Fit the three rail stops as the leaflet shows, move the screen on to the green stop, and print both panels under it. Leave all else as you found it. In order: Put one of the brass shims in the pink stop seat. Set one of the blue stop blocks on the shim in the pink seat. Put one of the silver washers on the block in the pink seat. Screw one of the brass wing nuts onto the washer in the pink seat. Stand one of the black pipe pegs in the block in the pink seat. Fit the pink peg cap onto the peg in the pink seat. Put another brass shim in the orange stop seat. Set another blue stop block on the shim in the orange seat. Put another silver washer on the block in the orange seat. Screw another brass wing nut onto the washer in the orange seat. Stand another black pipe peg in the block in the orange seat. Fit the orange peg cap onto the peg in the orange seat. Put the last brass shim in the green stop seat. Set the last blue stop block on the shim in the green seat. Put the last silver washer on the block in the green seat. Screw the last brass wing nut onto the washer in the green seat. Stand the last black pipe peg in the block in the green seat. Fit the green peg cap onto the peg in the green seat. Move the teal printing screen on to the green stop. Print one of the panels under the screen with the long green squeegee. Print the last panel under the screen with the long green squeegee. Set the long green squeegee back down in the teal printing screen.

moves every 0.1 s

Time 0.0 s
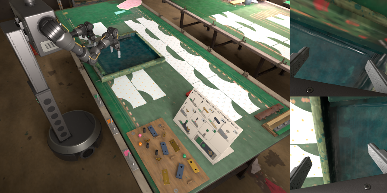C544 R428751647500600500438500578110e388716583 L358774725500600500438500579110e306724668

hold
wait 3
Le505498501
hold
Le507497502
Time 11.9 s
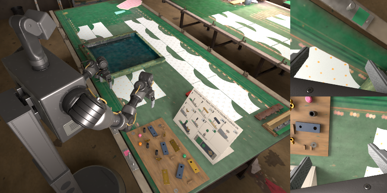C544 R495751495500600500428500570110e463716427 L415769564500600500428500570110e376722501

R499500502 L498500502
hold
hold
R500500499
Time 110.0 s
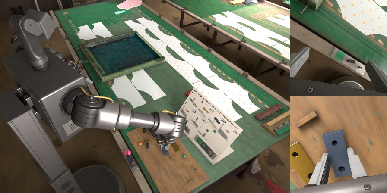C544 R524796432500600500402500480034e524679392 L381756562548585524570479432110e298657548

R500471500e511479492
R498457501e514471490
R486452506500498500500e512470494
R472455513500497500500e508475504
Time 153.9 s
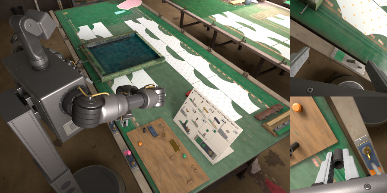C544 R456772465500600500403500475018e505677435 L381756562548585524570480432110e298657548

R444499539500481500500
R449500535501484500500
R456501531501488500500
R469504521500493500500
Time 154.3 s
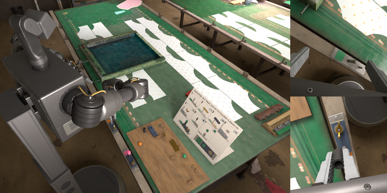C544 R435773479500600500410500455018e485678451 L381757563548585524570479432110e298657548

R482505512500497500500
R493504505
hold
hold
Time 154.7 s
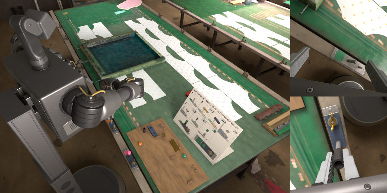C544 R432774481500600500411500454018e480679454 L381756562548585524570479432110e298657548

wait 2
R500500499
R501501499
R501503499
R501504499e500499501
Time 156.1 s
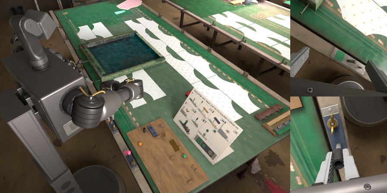C544 R433779481500600500411500454018e478682453 L381756562548585524570479432110e298657548

R500519500
R500517500
R500513500
R501507499
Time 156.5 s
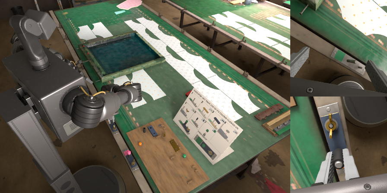C544 R433786481500600500411500454018e476686452 L381756562548585524570479432110e298657548

R500502499
hold
hold
R500500500500500500512
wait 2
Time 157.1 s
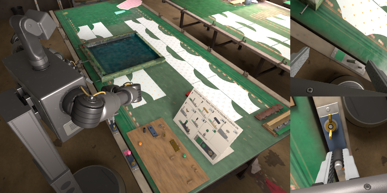C544 R433787481500600500411500454023e476686452 L381756562548585524570479432110e298657548

hold
hold
hold
R501492499
R501479499
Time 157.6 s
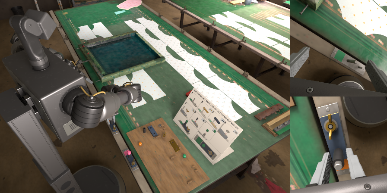C544 R433786481500600500411500454030e476686452 L381756562548585524570479432110e298657548

R505467496500500500504
R512462490e525476500
R526469480e536478491
R541484469e546486478
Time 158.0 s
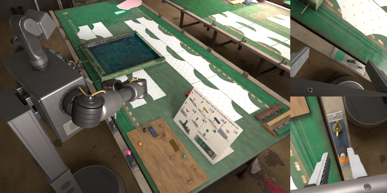C544 R438773477500600500411501454034e486678451 L381756563548585524570479432110e298657548

R550496461e551493466
R554500459e552494459
R552500460e548493456
R551500460e545493452
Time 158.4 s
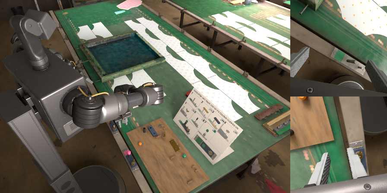C544 R459772461500600500411500454034e506675435 L381756562548585524570479432110e298657548

R551500460500500500500e542490449
R552501459e539488446
R545510465
R536525472
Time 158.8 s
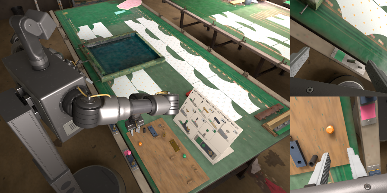C544 R479773445500600500411500454034e521671414 L381756562548585524570479432110e298657548

R522533484
R509528493
R501518499
R499508501
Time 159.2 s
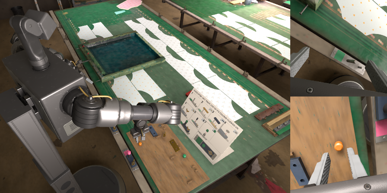C544 R484784440500600500411500454034e521677407 L381756562548585524570479432110e298657548

hold
hold
hold
R500508500
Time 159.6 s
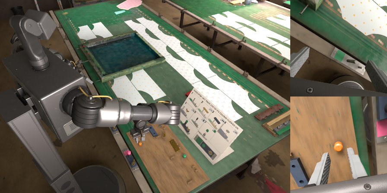C544 R484784441500600500411500454034e521678407 L381756562548585524570480432110e298657548

R500517501
R500524500e492513502
R500523501e492512503
R500519501e494510502
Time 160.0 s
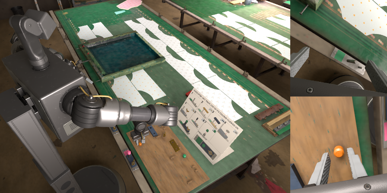C544 R484793441500600500411500454034e518683408 L381756562548585524570479432110e298657548

R500513500
R500506500
R500502500500500500466
hold
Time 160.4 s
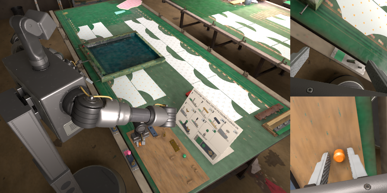C544 R484796441500600500411500454034e517685408 L381756562548585524570479432110e298657548

hold
hold
hold
hold
R500498500
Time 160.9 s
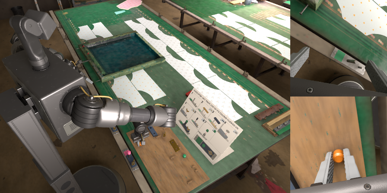C544 R484796441500600500411500454020e517685408 L381756562548585524570479432110e298657548

R500493500
R500485500
R499469500
R497455502
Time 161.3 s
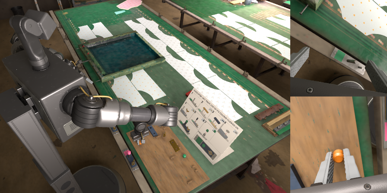C544 R484790441500600500411500454020e519681407 L381756562548585524570479432110e298657548

R485452512e506473518
R469461523e493481536
R455477534500499500500e477494551
R448491540
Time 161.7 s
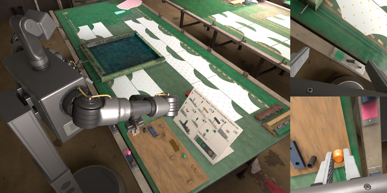C544 R474774449500600501412500453020e518674419 L381756562548585524570480432110e298657548

R445499542499498500500
R446500541
R446500541500499500500
R448500539e450505542
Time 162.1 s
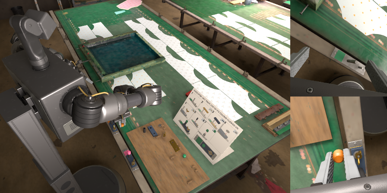C544 R452774467500600500412500452020e499678440 L381756563548585524570479432110e298657548

R451500537501499500500e451502537
R457501532
R470504522
R483505512
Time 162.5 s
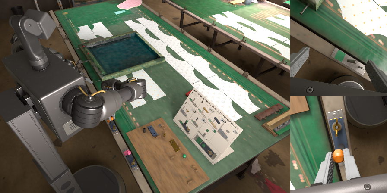C544 R434775480500600500413500451020e482679453 L381757563548585524570479432110e298657548

R494504505
hold
hold
hold
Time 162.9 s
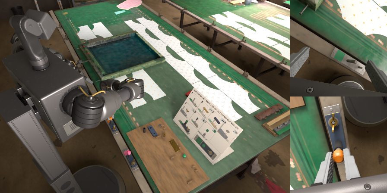C544 R433776481500600500413500451020e480680453 L381756562548585524570480432110e298657548

hold
R501501499
R501502499
R501503499
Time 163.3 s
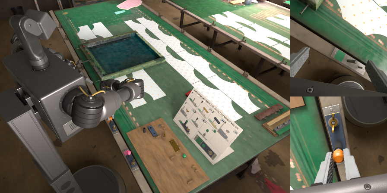C544 R433776481500600500413500451020e480680453 L381756562548585524570479432110e298657548

R500503499
R500504499
R500504500
hold
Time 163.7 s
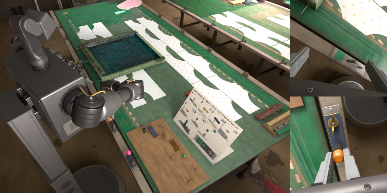C544 R433777481500600500413500451020e479681453 L381756562548585524570479432110e298657548

hold
hold
R500502500
R500504500
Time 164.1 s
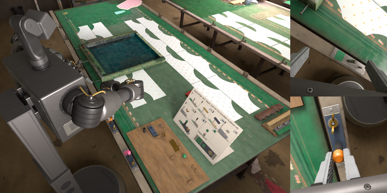C544 R433778481500600500413500451020e479682453 L381756562548585524570479432110e298657548

R500505500
R500504500
hold
hold
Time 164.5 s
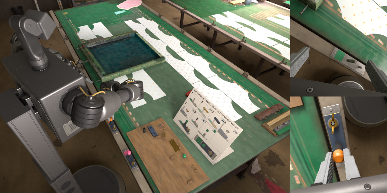C544 R433779481500600501413500451020e479682453 L381756562548585524570479432110e298657548

R500502500500500500512
R501500500
hold
R500498500
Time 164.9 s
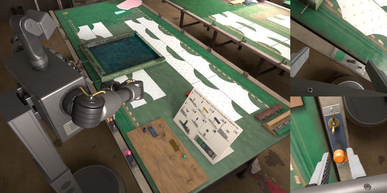C544 R433779481500600500413500451032e479682452 L381757563548585524570479432110e298657548

R499494499
R499490500
R500488500
R500489500
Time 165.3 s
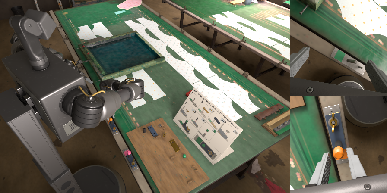C544 R432775481500600501413501451032e480680453 L381756562548585524570479432110e298657548

R500493500
hold
hold
R500500500500500500468
hold
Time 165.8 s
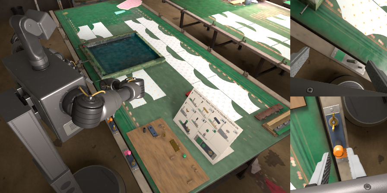C544 R433774481500600501413500451032e480679453 L381756562548585524570479432110e298657548

hold
hold
hold
hold
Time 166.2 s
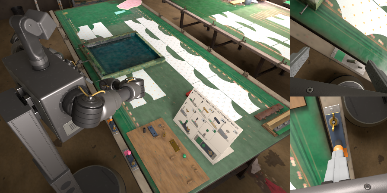C544 R432774481500600500413500451000e480679453 L381756562548585524570479432110e298657548

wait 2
R500502500
R500504500
R500505499
R501506499
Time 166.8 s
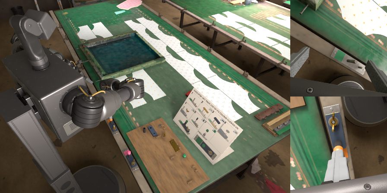C544 R432775481500600500413500451000e480680453 L381756562548585524570479432110e298657548

R501507499
R501509499
R501511499499500500500
R501512499
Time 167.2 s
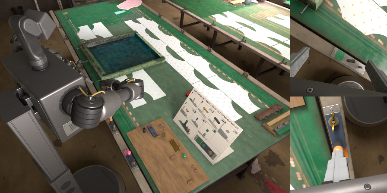C544 R432775481500600501413501451000e480680453 L381756562548585524570479432110e298657548

R501513499
hold
hold
R501508499
R501503499
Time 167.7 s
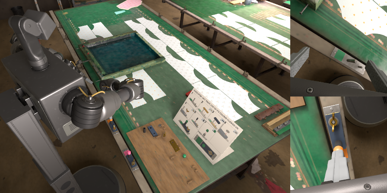C544 R432775481500600500413500451000e479680453 L381756562548585524570479432110e298657548

R501499499e502496501
R501495499500500500532
R500494499
hold
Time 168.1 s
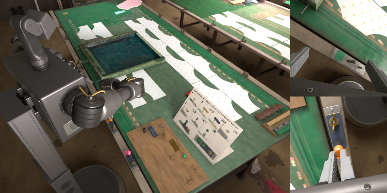C544 R433774481500600500413500451016e480679454 L381756562548585524570479432110e298657548

R500499500
hold
hold
R500501500
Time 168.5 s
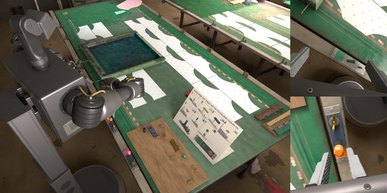C544 R433774481500600500413500451032e480679454 L381756563548585524570479432110e298657548

R500505499
R500510499
R500512499
R500512499
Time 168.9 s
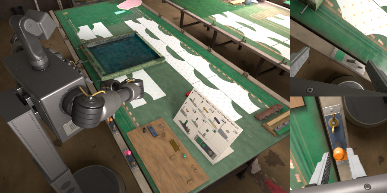C544 R433777481500600500413500451032e479681453 L381756562548585524570479432110e298657548

R500508499
hold
hold
R500500500500500500468
hold
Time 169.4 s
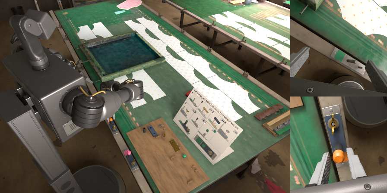C544 R433779481500600500413500451032e479682453 L381756562548585524570479432110e298657548

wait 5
R500499500
hold
R500498500
hold
hold
R500500500
hold
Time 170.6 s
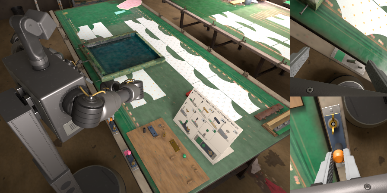C544 R433779481500600500413500451020e479682453 L381756562548585524570479432110e298657548

hold
hold
R500500500500500500512
hold
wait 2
